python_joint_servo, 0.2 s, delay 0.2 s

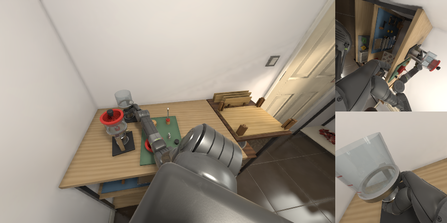R joints 23 11 31 75 10 -33 58, 600 -519 929, 85 22 -48, 25 -97 1, 53, tips 15 12 124, 23 79 125, 6 81 125, -10 43 56, -22 42 51. L joints -18 29 -13 115 100 -59 78, 257 47 950, -4 -91 41, -30 41 86, 96, tips 15 12 123, 21 -106 124, 4 -106 125, -13 -107 122, -28 -104 102. Torso joints 380. Base. Head -63 41. Camera 29 -76 1481, 35 -68 -65, -89 -46 0
right.servo_j([0.396, 0.195, 0.547, 1.316, 0.170, -0.574, 1.014])
right.gripper.move(0.053)
right.move_thumb(0.015, 0.012, 0.124)
right.move_index(0.023, 0.079, 0.125)
right.move_middle(0.006, 0.081, 0.125)
right.move_ring(-0.010, 0.043, 0.056)
right.move_little(-0.022, 0.042, 0.051)
left.servo_j([-0.316, 0.498, -0.233, 2.007, 1.741, -1.033, 1.362])
left.gripper.move(0.096)
left.move_thumb(0.015, 0.012, 0.123)
left.move_index(0.021, -0.106, 0.124)
left.move_middle(0.004, -0.106, 0.125)
left.move_ring(-0.013, -0.107, 0.122)
left.move_little(-0.028, -0.104, 0.102)
torso.move(0.380)
base.move(0.000, 0.000, 0.000)
head.move(-1.097, 0.707)

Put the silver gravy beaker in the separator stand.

right.servo_j([0.392, 0.198, 0.545, 1.295, 0.179, -0.553, 1.010])
right.gripper.move(0.038)
right.move_thumb(0.016, 0.030, 0.122)
right.move_index(0.023, 0.069, 0.124)
right.move_middle(0.006, 0.072, 0.124)
right.move_little(-0.021, 0.041, 0.051)
